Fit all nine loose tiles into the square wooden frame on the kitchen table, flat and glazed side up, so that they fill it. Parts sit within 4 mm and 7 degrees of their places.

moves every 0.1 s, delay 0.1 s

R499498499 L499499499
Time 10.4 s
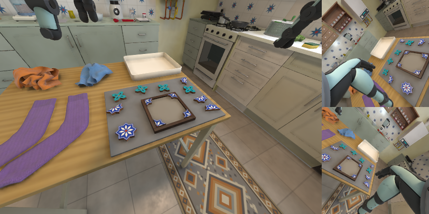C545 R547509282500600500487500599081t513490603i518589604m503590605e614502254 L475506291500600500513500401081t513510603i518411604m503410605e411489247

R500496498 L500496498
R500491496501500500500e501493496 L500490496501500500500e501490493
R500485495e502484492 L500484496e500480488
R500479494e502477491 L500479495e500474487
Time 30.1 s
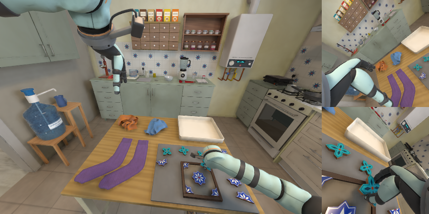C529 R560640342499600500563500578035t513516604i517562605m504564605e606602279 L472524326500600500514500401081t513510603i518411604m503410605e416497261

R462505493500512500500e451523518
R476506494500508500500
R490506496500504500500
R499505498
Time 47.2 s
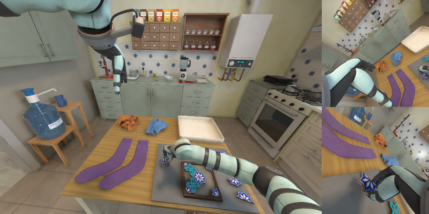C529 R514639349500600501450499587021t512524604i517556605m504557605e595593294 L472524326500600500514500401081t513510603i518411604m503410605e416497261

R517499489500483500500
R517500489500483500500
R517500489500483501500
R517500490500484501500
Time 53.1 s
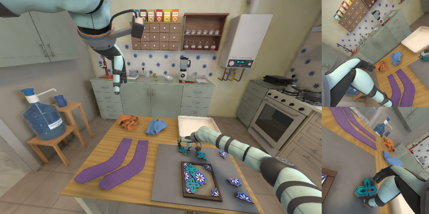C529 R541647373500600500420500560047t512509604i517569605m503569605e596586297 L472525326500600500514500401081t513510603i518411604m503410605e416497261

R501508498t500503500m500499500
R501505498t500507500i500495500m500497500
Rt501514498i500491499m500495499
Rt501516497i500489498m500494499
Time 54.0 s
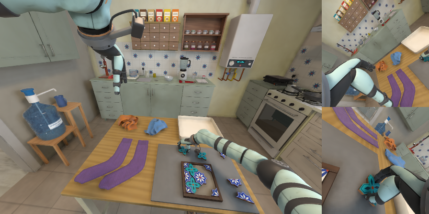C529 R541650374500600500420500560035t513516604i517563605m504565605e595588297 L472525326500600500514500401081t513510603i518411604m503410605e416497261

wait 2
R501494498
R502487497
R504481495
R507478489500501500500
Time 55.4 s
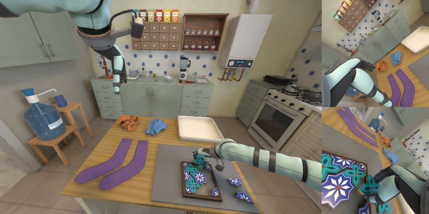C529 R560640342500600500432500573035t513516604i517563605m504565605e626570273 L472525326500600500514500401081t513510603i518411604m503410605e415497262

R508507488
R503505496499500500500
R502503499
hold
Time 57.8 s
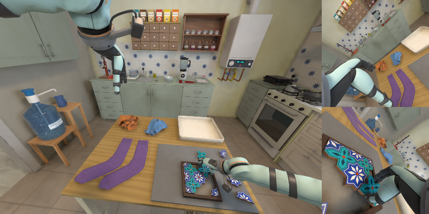C529 R563645337501599513434491574035t513516604i517563605m504565605e629574267 L472524326500600500514500401081t513510603i518411604m503410605e415497262

R502500501488500501500
R502500501492500501500
R502501500t500515497
R502503498499500500500
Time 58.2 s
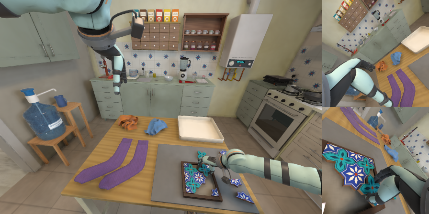C529 R563645338500600501434499575035t513516604i517563605m504565605e627571271 L472525326500600500514500401081t513510603i518411604m503410605e416497261

R501504498
R501505499
R501505499t500512498i501494499m499495499
R501503499t500504500i500498500m500498500
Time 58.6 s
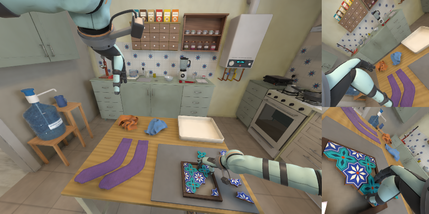C529 R563647338500600500434500575035t512516604i517563605m504566605e627572271 L472525326500600500514500401081t513510603i518411604m503410605e415497262

Rt500499500i500501500m500501500
Rt500499500i500501500
Rt500499500i500502500m500502500
Rt500498500i500502500m500503500
R501500499t500497500i500503500m500504500
Rm500503500
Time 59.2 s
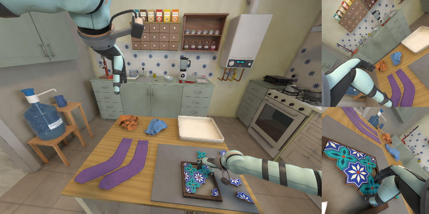C529 R563648338500600500434500575042t512513605i517566605m504569605e627573272 L472525326500600500514500401081t513510603i518411604m503410605e415497262

Rt500497500i500502500m500501500
R501497499m500498500
R501492499
R502486500500502500500t500498500i500502500m499500500
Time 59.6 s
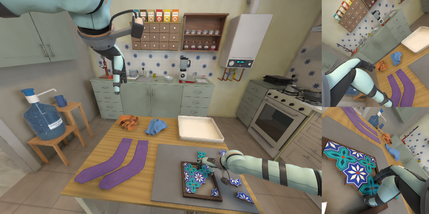C529 R563646338500600500434500575046t512510605i517568605m504569605e627572271 L472525326500600500514500401081t513510603i518411604m503410605e415497262

R503481503500505500500
R503483507500508500500
R504488513500513501500
R505494516500517501500
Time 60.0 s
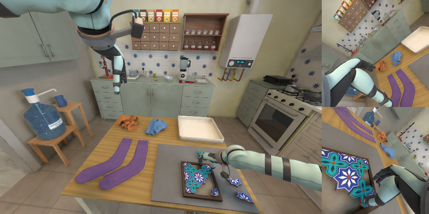C529 R564639342500600500444500583048t512509605i517570605m503570605e627569272 L472525326500600500514500401081t513510603i518411604m503410605e416497262

R506498517500518500500
R506499518500519500500
R505500517501518500500
R505500517501518500500
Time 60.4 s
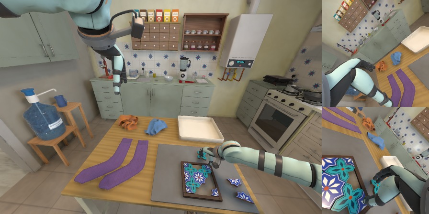C529 R566639350500600500470500595048t512509605i517570605m503570605e625574275 L472525326500600500514500401081t513510603i518411604m503410605e415497262

R505499517500519500500
R505500517500518500500
R506500517501518500500
R506501517501518500500
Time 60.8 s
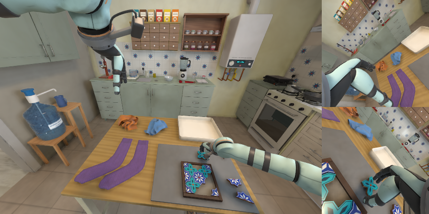C529 R568639358499600500498500600048t512509605i517570605m503570605e620578280 L472525326500600500514500401081t513510603i518411604m503410605e416497262

R505503517500518500500
R504506514500515499500
R503509510500511499500
R503509505501507500500
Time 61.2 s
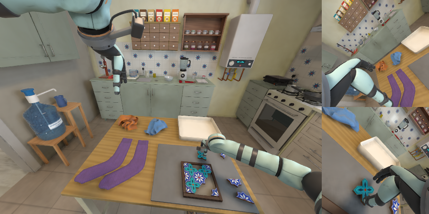C529 R569642365500600499521501598048t512509605i517570605m503570605e614583284 L472525326500600500514500401081t513510603i518411604m503410605e416497261

R502507501
R501505499
hold
hold
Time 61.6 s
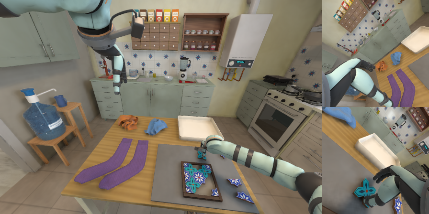C529 R569644365500600500523500597048t512509605i517570605m503570605e613584285 L472524326500600500514500401081t513510603i518411604m503410605e415497262

hold
R502505499
R502509499t500502500i500498500m500498500
R502511499t501505500i500497500
R501512499t500502500i500498500
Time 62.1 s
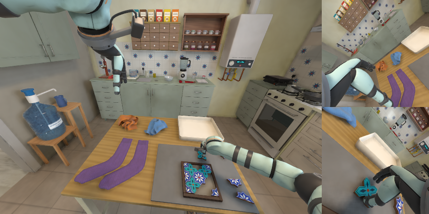C529 R570647366500600500523500597047t512510605i517569605m503569605e613586285 L472525326500600500514500401081t513510603i518411604m503410605e416497262

R501509499t500502500
R501504499500500500500t500508499i500495499m500496499
Rt500501500i500499500m500499500
R501500499t501507499i500495499m500497499
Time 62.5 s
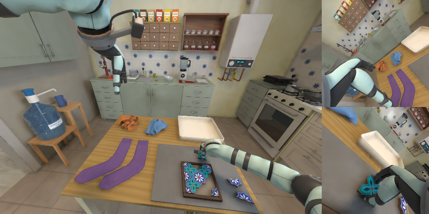C529 R569650366500600500523500597040t513514604i517566605m503567605e612588285 L472525326500600500514500401081t513510603i518411604m503410605e416497262

Rt501511498i500492499m500496499
Rt501515497i500490499m500494499
hold
Rt501515497i500490499m500493499
Rt501516497
hold
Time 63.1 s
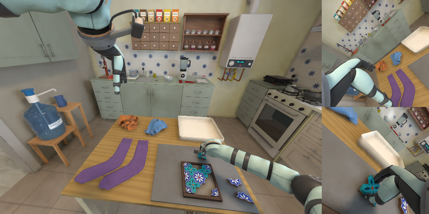C529 R569650366500600500523500597036t513516604i517563605m503565605e612588285 L472525326500600500514500401081t513510603i518411604m503410605e416497262

hold
R501495498
R501488498e497494507
R501481495500501500500
R500478489500504500500
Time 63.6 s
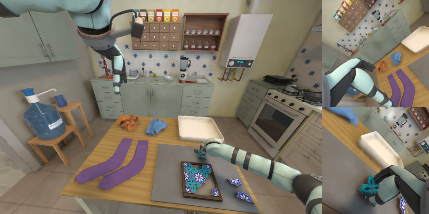C529 R569647365500600500523500597035t513516604i517563605m503565605e613584285 L472524326500600500514500401081t513510603i518411604m503410605e416497261

R498480476500509500500
R495487463500514500500
R494493456500516500500
R494498454500517500500
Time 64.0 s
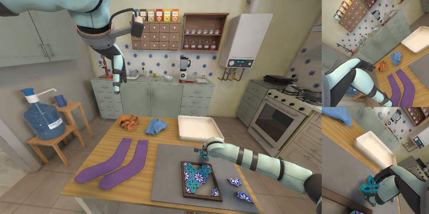C529 R567639353500600501538499592035t513516604i517563605m503565605e617583281 L472524326500600500514500401081t513510603i518411604m503410605e416497261

R494500453499518500500e496508500
R494501452499518500500
R494502453499518500500
R494504456499517500500
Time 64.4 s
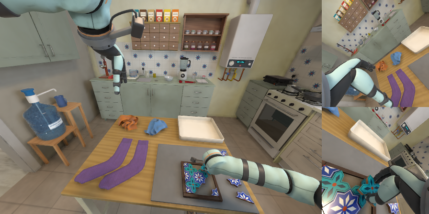C529 R564640333500600501562499579035t513516604i517563605m503565605e618586278 L472525326500600500514500401081t513510603i518411604m503410605e416497262

R495506465500513500500e488519503
R497508476500508500500e485540488
R499508487499505500500e485540485
R502506495e489520496
